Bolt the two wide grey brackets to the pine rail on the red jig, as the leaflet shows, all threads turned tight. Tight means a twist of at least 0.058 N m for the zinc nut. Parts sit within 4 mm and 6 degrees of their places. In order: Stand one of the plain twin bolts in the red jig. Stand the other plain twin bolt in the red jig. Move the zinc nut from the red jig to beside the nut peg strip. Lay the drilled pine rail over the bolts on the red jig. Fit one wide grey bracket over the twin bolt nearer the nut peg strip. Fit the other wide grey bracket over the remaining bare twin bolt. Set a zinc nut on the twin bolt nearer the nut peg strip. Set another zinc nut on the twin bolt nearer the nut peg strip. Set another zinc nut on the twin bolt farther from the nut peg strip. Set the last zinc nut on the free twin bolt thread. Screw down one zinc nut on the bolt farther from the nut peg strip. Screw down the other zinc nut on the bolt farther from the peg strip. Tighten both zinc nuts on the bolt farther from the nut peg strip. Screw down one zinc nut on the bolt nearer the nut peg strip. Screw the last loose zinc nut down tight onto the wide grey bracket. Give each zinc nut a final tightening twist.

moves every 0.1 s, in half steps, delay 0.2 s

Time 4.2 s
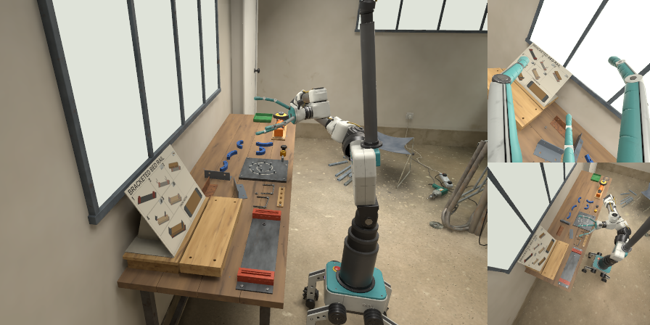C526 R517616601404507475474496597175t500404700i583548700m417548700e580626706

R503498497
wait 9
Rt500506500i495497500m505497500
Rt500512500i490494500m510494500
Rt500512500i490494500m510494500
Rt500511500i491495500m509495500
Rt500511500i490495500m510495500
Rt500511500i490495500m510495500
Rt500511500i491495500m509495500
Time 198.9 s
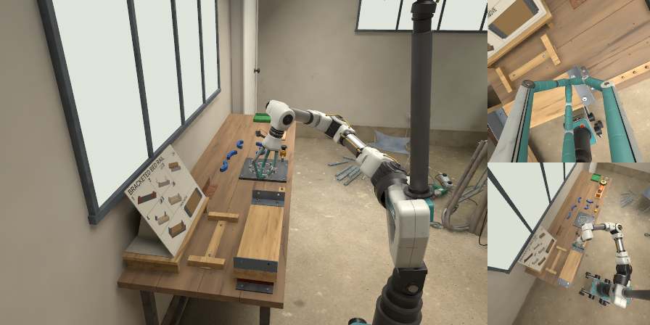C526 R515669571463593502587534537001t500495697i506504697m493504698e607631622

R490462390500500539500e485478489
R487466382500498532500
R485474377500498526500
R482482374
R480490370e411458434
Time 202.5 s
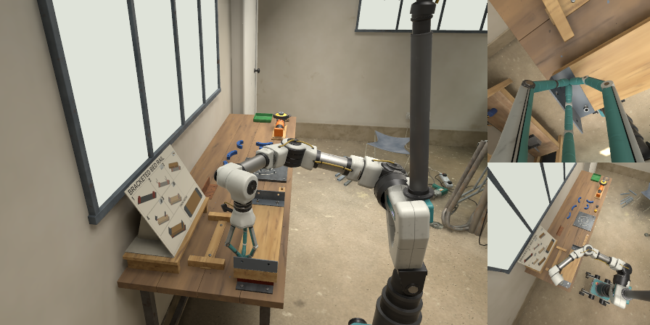C526 R498700478500600500593500536001t500495697i506504697m493504698e547633552

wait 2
R501496497t500514494i480488490m521487489
R501494497t500512495i483489492m518489491
R501486497t500510496i485491493m516490492
R501478497t500509497i486492494m514491494
R501464497t500508497i488492494m513492494
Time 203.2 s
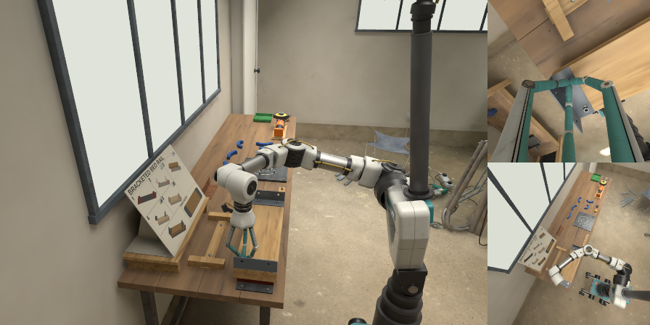C526 R498700478500600500593500536001t500495697i506504698m493504698e547634552

R503460497t500506498i490493495m511493495
R503462497t500493503i505502502m496502502
Rt500498503i501500502m500500502
R502488499
Rt500503501i498499501m503498501
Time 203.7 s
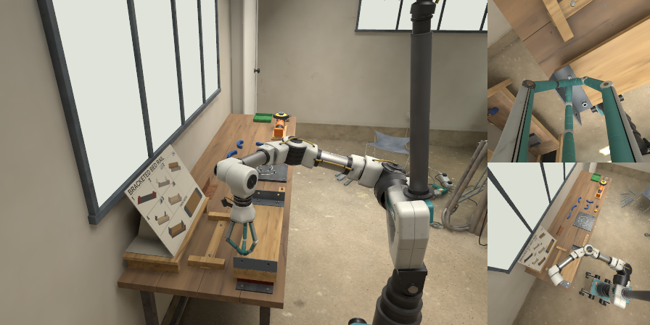C526 R498693478500600500593500536001t500494698i506504698m494504698e547630551

R501498497t500504500i497498500m504498500
R503482497i496498500m504497500
R503462497t500503499i498499499m503498499
R503446497t500506498i494496498m507495497
R504444499
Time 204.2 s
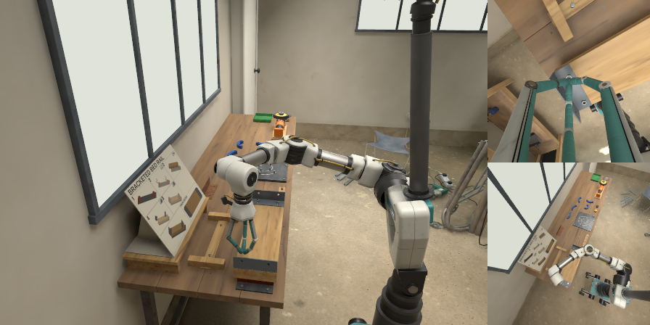C526 R498691478500600500593500536000t500495700i506504700m495504701e548629551

R504460499t500506498
R501476497
hold
hold
hold
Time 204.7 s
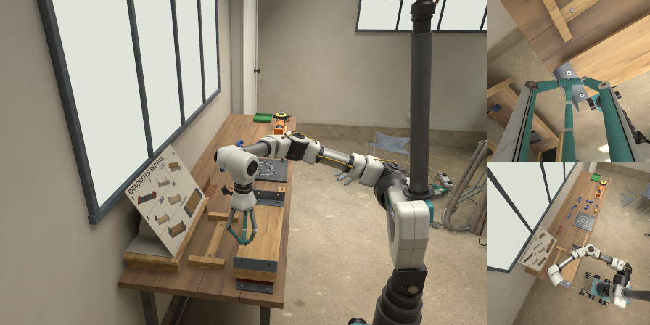C526 R498683478500600500593500536000t500495700i505503700m495503700e548625550

Rm506496498
Rt500522498i495498502m498500504
Rt500549493i492499508m506495506
Rt500572480i494502511m500498511
Rt500569472i491496507m506492507
Rm505497503
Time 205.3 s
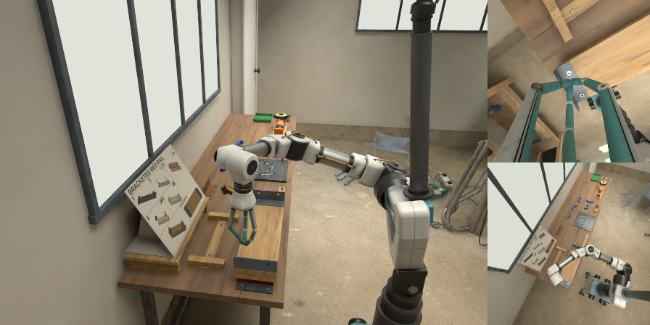C526 R498683478500600500593500536016t500521702i507511708m492505707e548625550

Rt500511492m504498500
Rt500505496m503500500
Rt500491507i492493493m507498494
Rt500466518i502496474m501503477
Rt500438524i506496449m493508449
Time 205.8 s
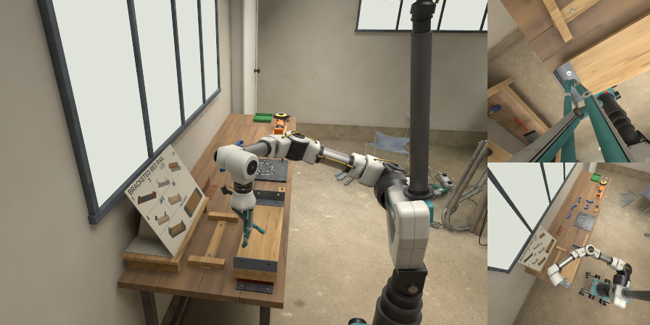C526 R498683478500600500593500536046t500576675i500509713m496500713e548625550

Rt500437517i515502441m488512443
Rt500460506i514502464m484514466
Rt500468509i505504482m493510485
Rt500490501i505502494m495505495
Rt500497500i503500494m497501495
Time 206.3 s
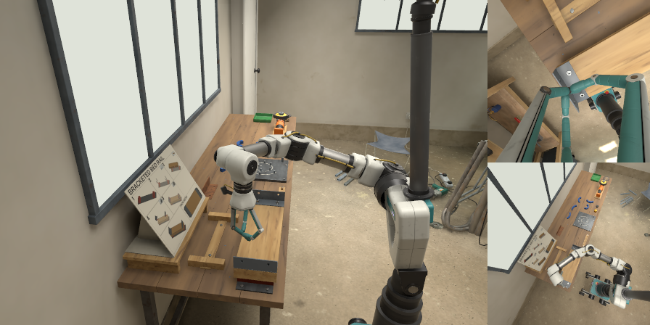C526 R498683478500600500593500536006t500505699i510507652m490506651e548625550

R504498499498496501500
R509496501490480502500m500500498
R515498505479462506500
R521512509468444511500
R523530510462432518500
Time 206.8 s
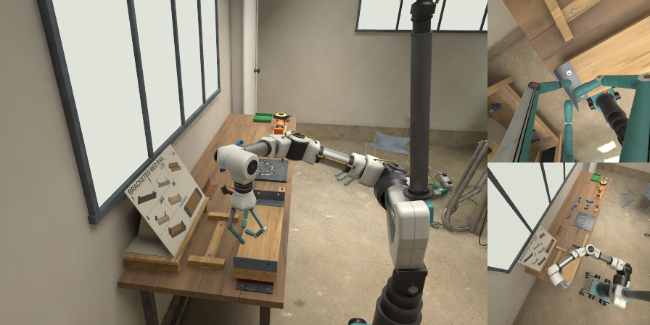C526 R498682478499600499592501539008t500500699i513508646m486507646e549625551

R523546510460426523500
R520550511459424527500
R515552511460424534500
R511554511463428536500
R506556510467440535500
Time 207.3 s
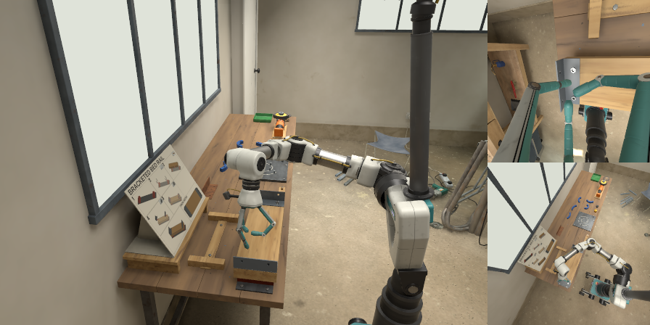C526 R502690478494594467556531577008t500500699i513507646m486508646e554644578

R503556507475454529500
R503550503484470519500
R502538499492484512500
R503522497
R502510499499498503500
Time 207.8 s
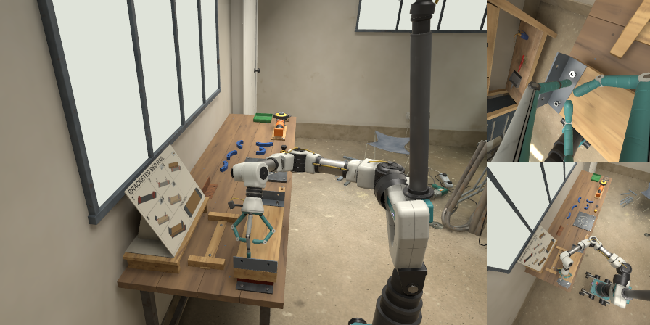C526 R503701479491583446516555582008t500500699i513507646m486508646e561661589

hold
hold
R501500497
R500498494
R496496484t500501500
R489492478499500498500t500501500
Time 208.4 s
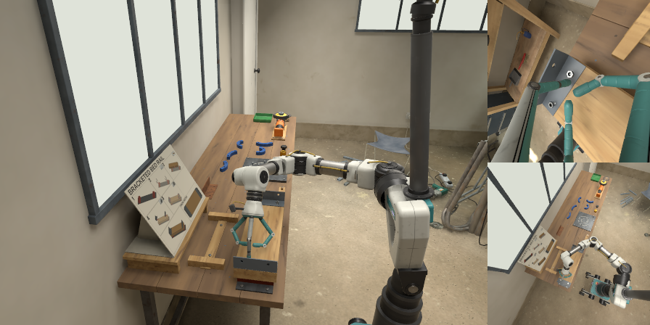C526 R503703479490582444513557581008t500499700i513507646m486508646e561663589

R479492480
R470494490
R468496506
R473498519
R483498533
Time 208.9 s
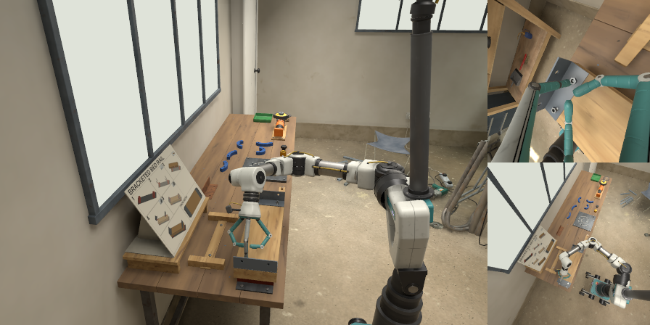C526 R500702476492582444513557581008t500500700i513507646m486508646e559662586

R498498538
R518494538t500506497
R536494526t500508497
R544494497t500502499
R539498474t500499501
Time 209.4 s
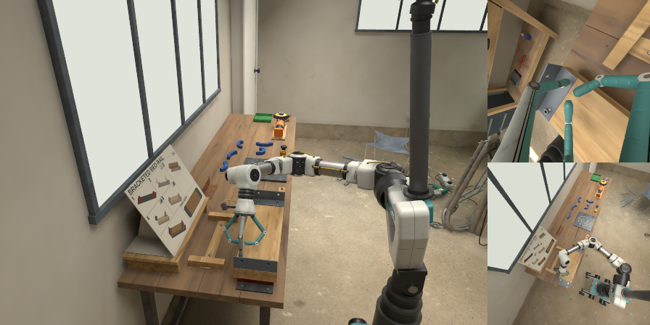C526 R498702483491582444513557581008t500500699i513507646m486508646e562663590

R519500456502500499500e487494484
R499500455e480492471
R478500466e479496470
R468500485e485500478
R467500505
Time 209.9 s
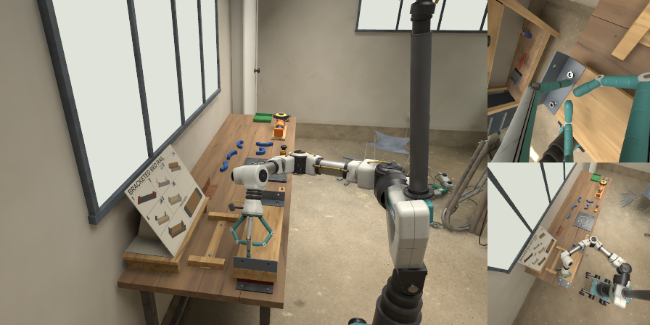C526 R503702478491583444514556581008t500500700i513507646m486508646e560662588

R471500520
R485498532
R500496537t500504498
R519494537t500505498
R536494524t500505498
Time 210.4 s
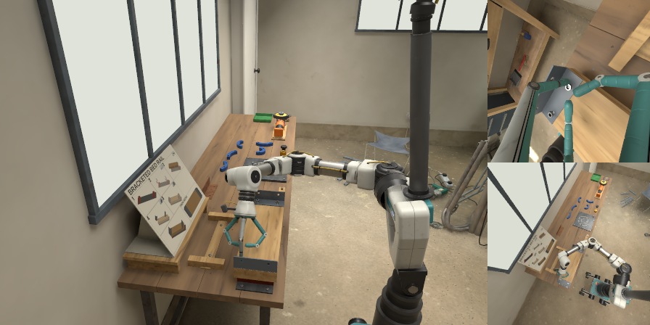C526 R496702479491583444514556582010t500496701i513507646m486508646e559661585

R544496497t500501500
R538500472t500499500
R521500455
R499500455
R478500468
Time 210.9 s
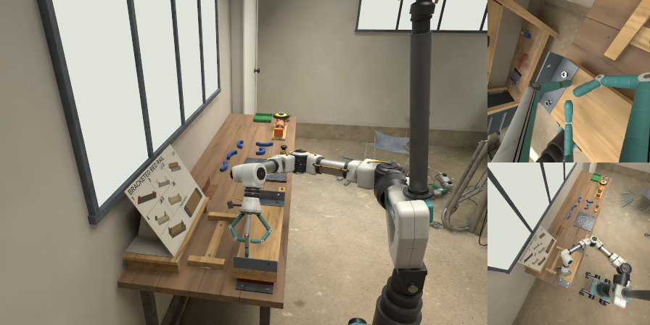C526 R502702482491583444514556581008t500501699i513507646m486508646e562662591

R469500487
R467498505
R471498520t500501500
R482498531
R498498538t500504499
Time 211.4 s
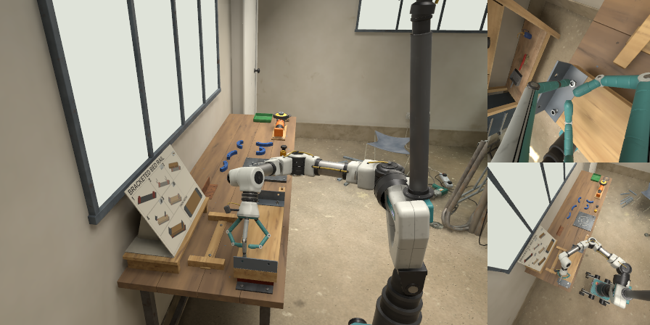C526 R498702477492583444514556582009t500497700i513507646m486508646e558662585

R519496537t500506498
R536494524t500506498
R544494497t500501500
R538498472t500499500
R519500456
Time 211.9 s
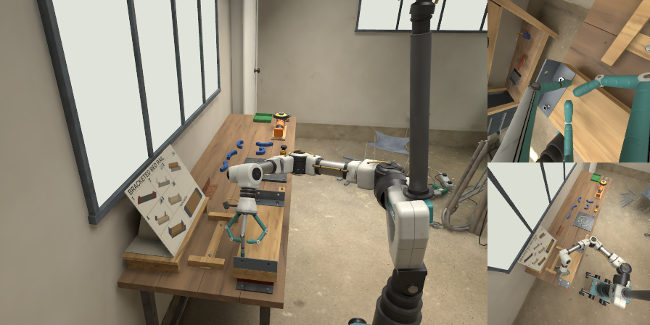C526 R499702484491583444514556581009t500501699i513507646m486508646e562662590

R497500456t500499500
R478500468
R469500487
R467498505
R471498520
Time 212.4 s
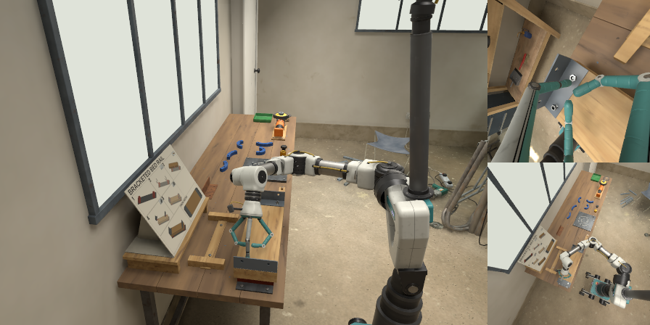C526 R501702477491583444514556582008t500500699i513507646m486508646e559662587

R482498531
R500498537t500504499
R519494536t500505498
R536494524t500505498
R544494497t500501500
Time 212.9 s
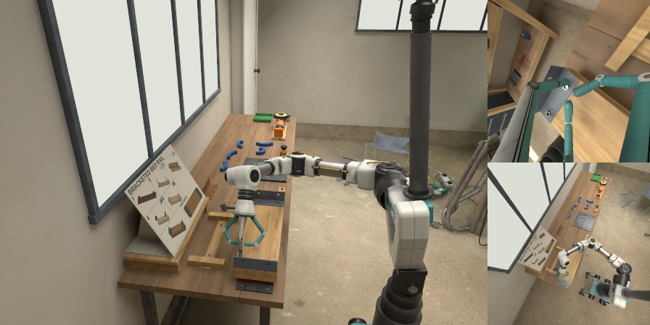C526 R496702481491583444514556582010t500497701i513507646m486508646e559662586

R541498479t500499500
R527500476t500499501
Rt500499500
hold
hold
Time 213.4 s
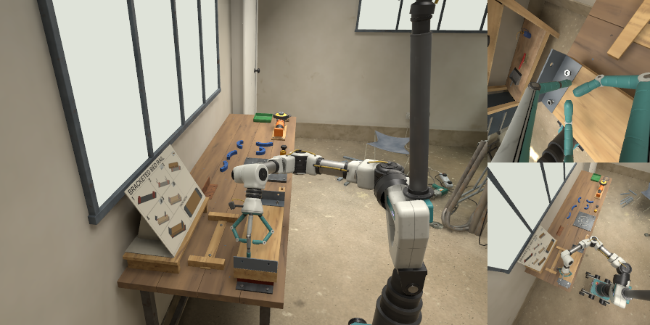C526 R504702481491583444514556581008t500500700i513507646m486508646e562662590

R496498480e491496489
R490498465e485494478
R480498465
R471498481
R468498502
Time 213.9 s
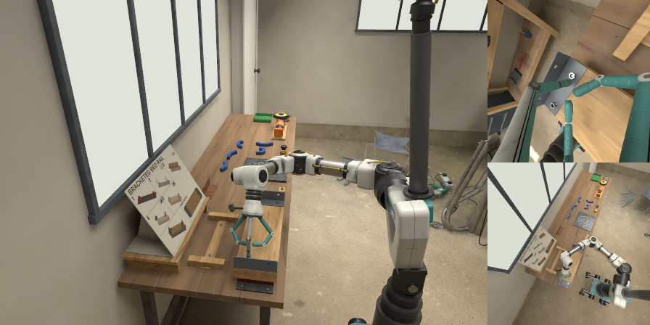C526 R502702477491583444514556582008t500500699i513507646m486508646e560661587

R470498516
R481498529
R493498537t500504499
R515496537
R535494529t500507498
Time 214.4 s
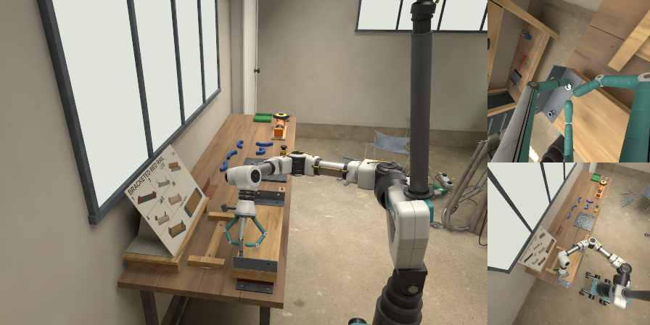C526 R496702479491583444514556581011t500495701i513507646m486508646e559661585

R544494502t500502499
R540498477t500499500
R524500458
R503502454
R481500464
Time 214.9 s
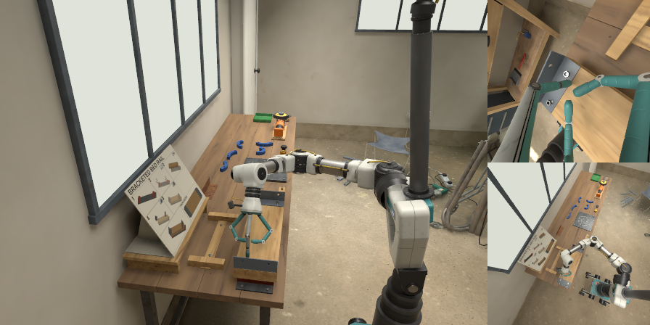C526 R503702481491583444514556581008t500500699i513507646m486508646e562662590

R469500482
R468498500
R472498516
R481498529
R493498537t500504499
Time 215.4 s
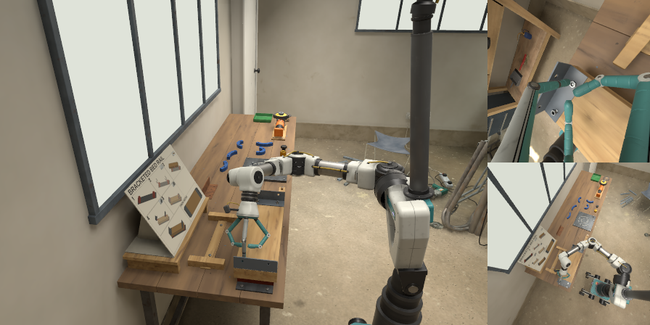C526 R498702477492583444514556582010t500497701i513507646m486508646e558662585

R515496537t500506498
R533494530t500507498
R545494504t500503499
R541498479t500499500
R524500458
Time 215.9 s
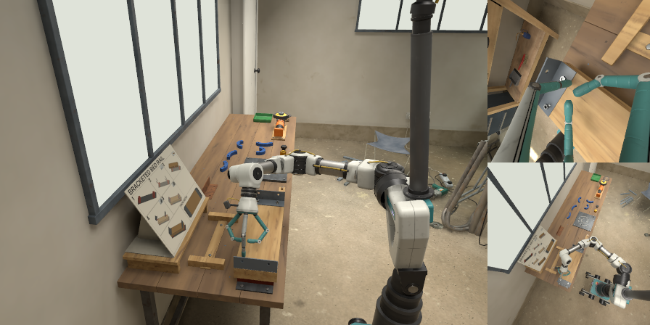C526 R500702484491583444514556581009t500502699i513507646m486508646e562662590

R503500454
R481500464
R468500480
R466498501
R470498516
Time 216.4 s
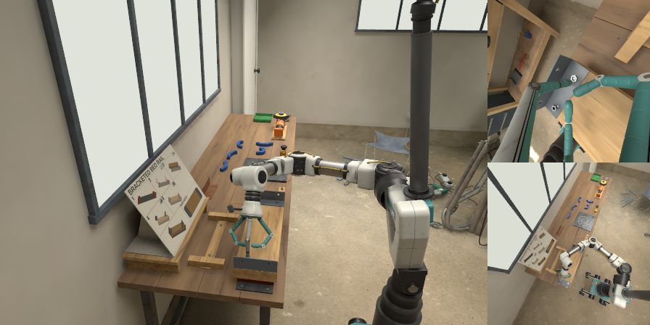C526 R500702476491583444514556582008t500500699i513507646m486508646e559662586

R481498529
R495498536
R515496537t500506498
R533494530t500507498
R545494504
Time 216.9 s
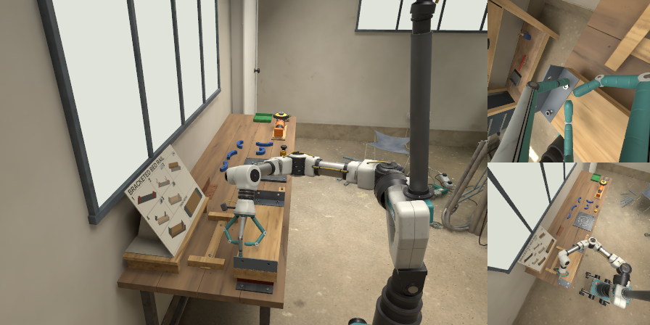C526 R497702482491583444514556581008t500499700i513507646m486508646e560662587

R541498479t500499500e506496510
R524500458
R503500454
R483500464
R470500480
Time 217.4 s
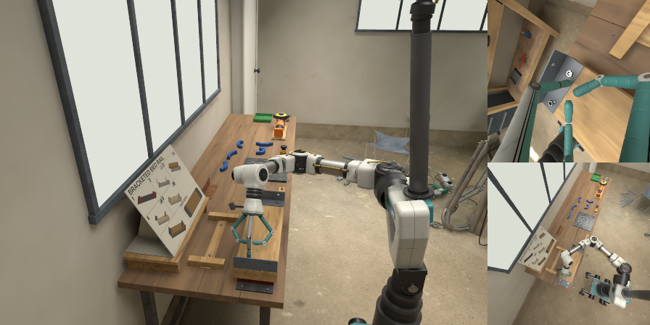C526 R503702479491583444514556581008t500500699i513507646m486508646e561661589

R466500501
R470498516
R481498529
R493498537
R515496537t500505499
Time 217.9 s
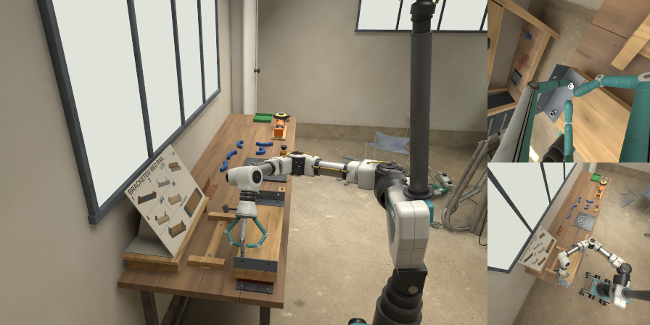C526 R497702478491583444514556581010t500496701i513507646m486508646e558661585

R533496530t500506498
R544496502
R542498481t500499500
R531498475t500499501
hold
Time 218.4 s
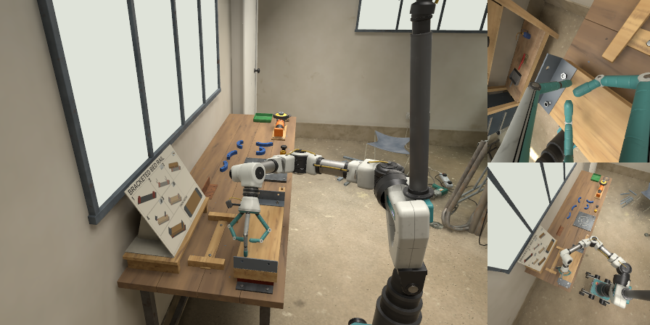C526 R501702483491583444514556581009t500502699i513507646m486508646e562662591

hold
hold
R495500483
R487502468
R477502468
R469502482501500502500
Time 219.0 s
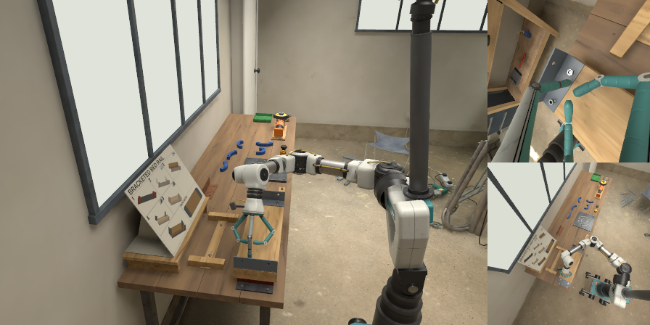C526 R504702481491583444514556581008t500500700i513507646m486508646e562662590

R467498503
R470498516
R480498530t500502499
R493498537t500504498
R515496537t500505497
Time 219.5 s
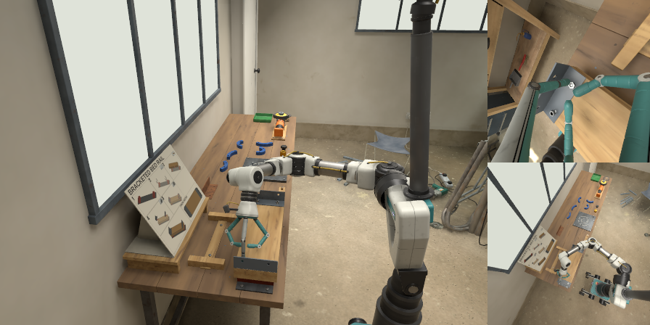C526 R497702478491583444513556582010t500496701i513507646m486508646e559662585

R535494527t500505497
R542494503t500501500
R540498477t500499501
R524500458
R503500454
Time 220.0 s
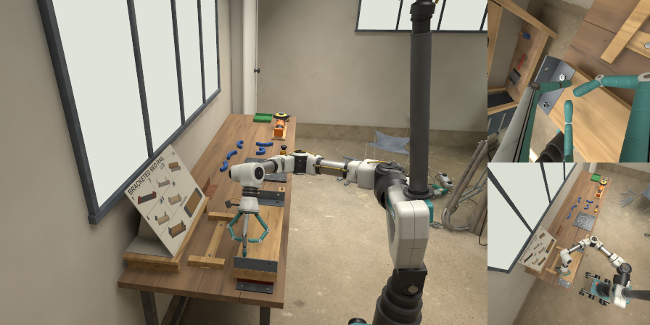C526 R500702484490583444513556581009t500501698i513507646m486508646e562662591

R483500464
R471500481
R468498500
R470498516
R480498530
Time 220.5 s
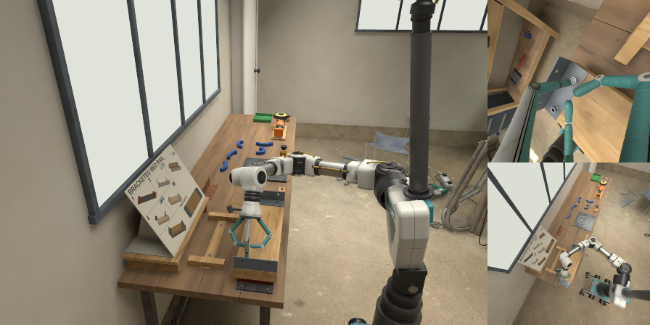C526 R500702477491583445513556582008t500499700i513507646m486508646e559662585

R494498539t500504498
R516496539t500506498e522496532
R533494530t500506498
R542494503t500501500
R540498477
